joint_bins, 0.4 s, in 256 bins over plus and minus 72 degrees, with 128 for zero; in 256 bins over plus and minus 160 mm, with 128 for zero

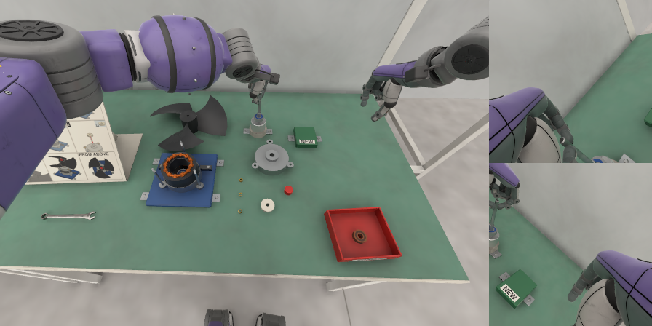R joints 86 64 -71 104 65 -61 29, 530 -268 202, 0 0 -100, 97 23 0, 22, tips 15 21 124, 15 73 126, 7 43 74, -10 40 66. L joints 100 18 -101 73 55 -46 54, 629 -1 139, 8 -3 -100, -95 31 -8, 0, tips 17 -36 106, 19 -54 108, 6 -43 67, -10 -41 58. Torso joints 504. Base. Head 4 55. Camera 114 5 537, 57 4 -82, 8 -100 0

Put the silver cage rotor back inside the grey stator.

128 128 128 128 128 128 128 60 128 128 128 128 128 128 128 128 128 128 128 128 128 128 128 129 128 127 128 0 128 128 128 128 128 128 128 127 125 128 127 126 128 128 128 128 128 128
